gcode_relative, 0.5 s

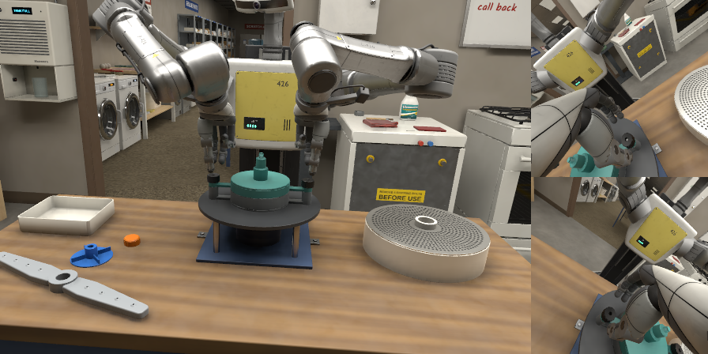R 551 -99 1004, 0 0 -100, -100 10 0, 49, tips 13 18 134, 26 83 136, 7 83 135, -11 44 71. L 552 120 1011, -1 0 -100, 100 1 -1, 58, tips 13 -13 134, 25 -88 136, 6 -88 135, -11 -43 71. Base. Camera 1382 57 1245, -95 -5 -31, -6 100 4

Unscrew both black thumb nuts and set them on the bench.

T1 G91 G1 X-0.1 Y0.4 Z-0.5 A0.0 B0.0 C0.0 S49.2
T2 G91 G1 X-0.8 Y-6.1 Z-7.0 A0.2 B-0.3 C-4.2 S58.7
